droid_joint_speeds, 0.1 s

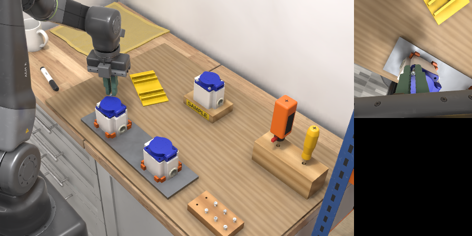R joints -30 27 101 0 52 -6, 443 145 120, 0 0 -100, 59 -81 0, 8. Torso joints 487. Base. Camera -133 -793 991, 49 56 -67, 75 -66 1

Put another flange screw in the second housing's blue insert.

[0.03, 0.01, 0.00, 0.00, -0.01, -0.03, 0.96, 0.000, 0.000, 0.000, 0.00]
